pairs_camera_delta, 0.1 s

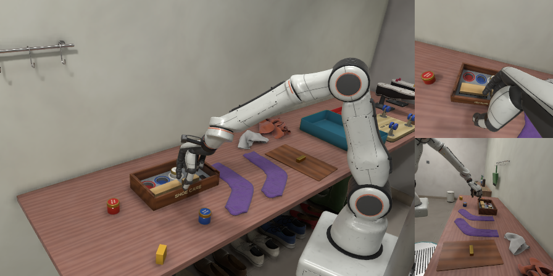R -93 156 1351, -28 92 28, -36 -37 85, 38, tips 21 26 177, 21 107 178, 9 62 105, -14 58 93, -31 56 82. Camera 871, 7 -89 -45

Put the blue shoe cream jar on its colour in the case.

position x=+24 y=+11 z=-20 rotation rx=+0.2 ry=+5.9 rz=+3.8 thumb thumb_x=+0 thumb_y=+0 thumb_z=+0 index index_x=+0 index_y=+0 index_z=+0 middle middle_x=+0 middle_y=+0 middle_z=+0 ring ring_x=+0 ring_y=+0 ring_z=+0 little little_x=+1 little_y=+0 little_z=+1
